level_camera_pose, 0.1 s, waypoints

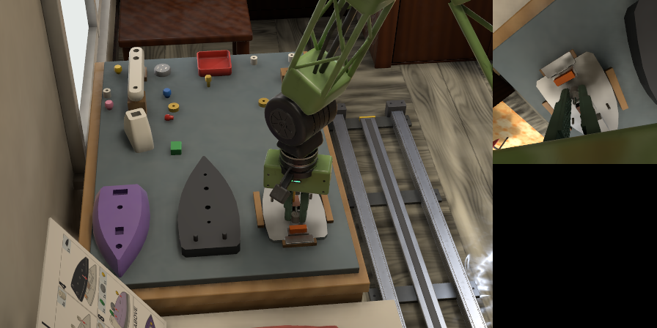R 83 1029 1046, 0 100 0, -98 0 18, 14. Base. Camera 1054, 0 65 76, 100 0 0
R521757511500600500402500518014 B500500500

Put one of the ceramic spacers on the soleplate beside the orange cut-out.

R521758511500600500401500516024
